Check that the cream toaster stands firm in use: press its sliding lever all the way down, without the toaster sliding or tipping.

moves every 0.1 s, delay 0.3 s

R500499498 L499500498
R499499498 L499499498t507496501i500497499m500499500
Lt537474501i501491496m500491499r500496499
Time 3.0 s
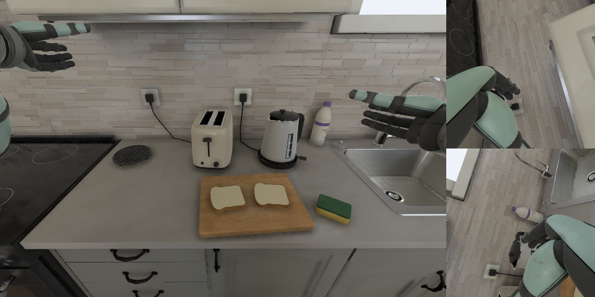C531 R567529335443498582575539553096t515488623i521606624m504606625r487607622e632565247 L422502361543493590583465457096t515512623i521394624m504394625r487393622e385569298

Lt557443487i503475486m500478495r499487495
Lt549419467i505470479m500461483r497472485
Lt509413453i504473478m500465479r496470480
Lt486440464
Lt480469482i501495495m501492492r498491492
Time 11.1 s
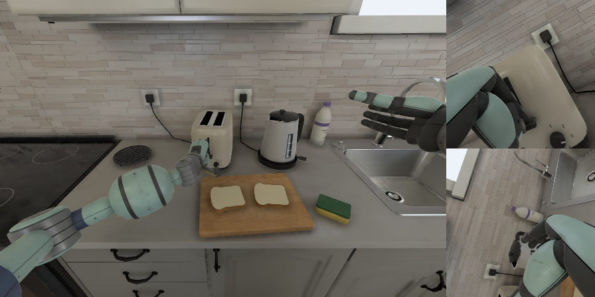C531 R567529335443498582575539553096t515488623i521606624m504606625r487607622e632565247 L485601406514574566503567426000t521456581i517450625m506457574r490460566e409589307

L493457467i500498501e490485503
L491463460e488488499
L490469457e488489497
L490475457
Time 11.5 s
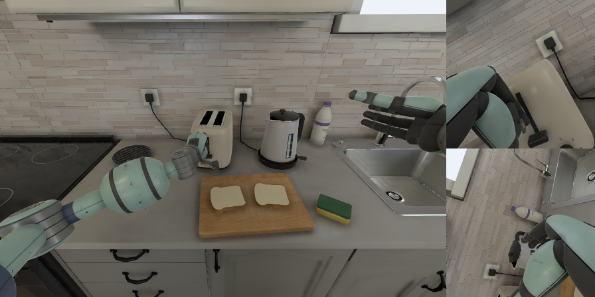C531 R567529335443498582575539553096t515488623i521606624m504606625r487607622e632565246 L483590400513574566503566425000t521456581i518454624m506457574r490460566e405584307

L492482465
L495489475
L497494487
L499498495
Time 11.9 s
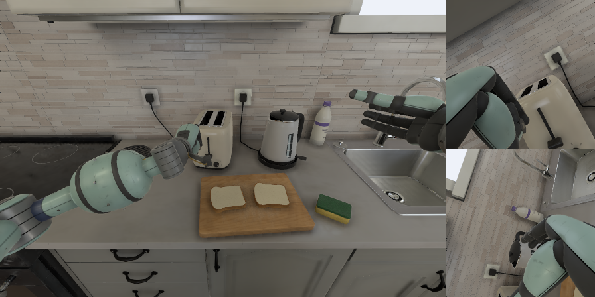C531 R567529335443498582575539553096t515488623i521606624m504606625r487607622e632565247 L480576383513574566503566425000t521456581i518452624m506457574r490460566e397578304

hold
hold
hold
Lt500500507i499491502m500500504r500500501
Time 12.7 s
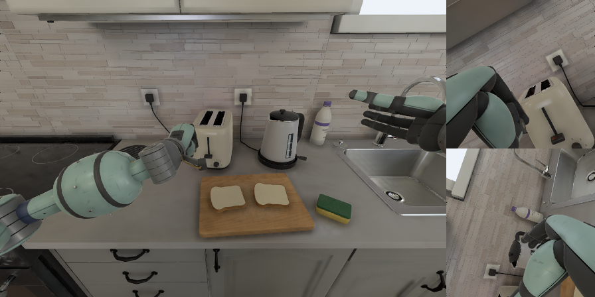C531 R567529335443498582575539553096t515488623i521606624m504606625r487607622e632565247 L478573376513574566503566425000t521456581i518452625m506457574r490460566e394577303

Lt499527500i503485496m500468507r499453515
Li502493498m500484500r500479500
Lt499505499m500491500r500489498
Lm500494500
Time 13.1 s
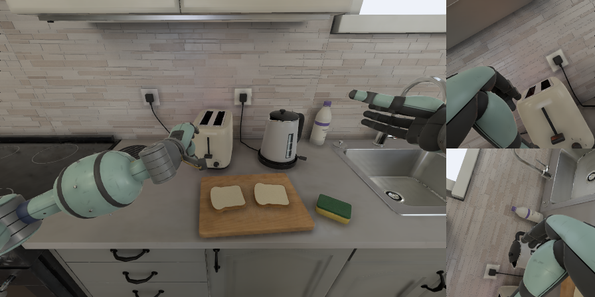C531 R567529335443498582575539553096t515488623i521606624m504606625r487607622e632565247 L478573376513574566503566425080t516501625i519401626m504411625r488420623e394577303

hold
hold
hold
hold
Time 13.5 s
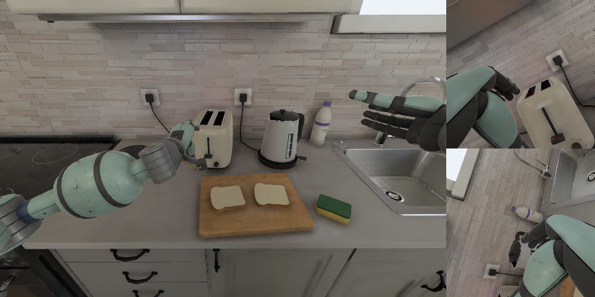C531 R567529335443498582575539553096t515488623i521606624m504606625r487607622e632565247 L478573376513574566503566425096t515512623i521394624m504394626r487394622e394577303

hold
hold
hold
hold
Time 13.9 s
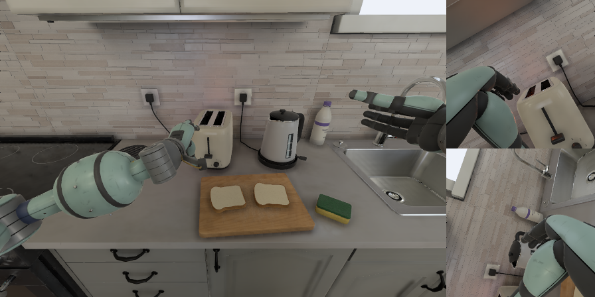C531 R567529335443498582575539553096t515488623i521606624m504606625r487607622e632565247 L478573376513574566503566425096t515512623i521394624m504394626r487393622e394577303

hold
hold
hold
hold
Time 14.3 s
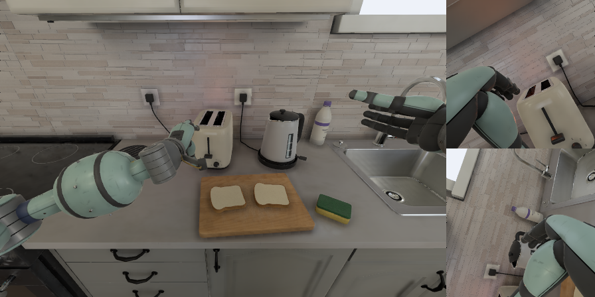C531 R567529335443498582575539553096t515488623i521606624m504606625r487607622e632565247 L478573376513574566503566425096t515512623i521394624m504394626r487393622e394577303

hold
hold
hold
hold
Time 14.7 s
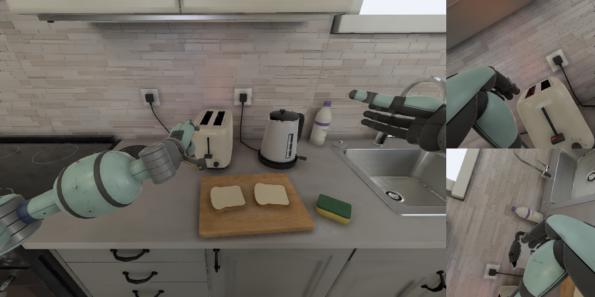C531 R567529335443498582575539553096t515488623i521606624m504606625r487607622e632565247 L478573376513574566503566425096t515512623i521394624m504394626r487393622e394577303

done
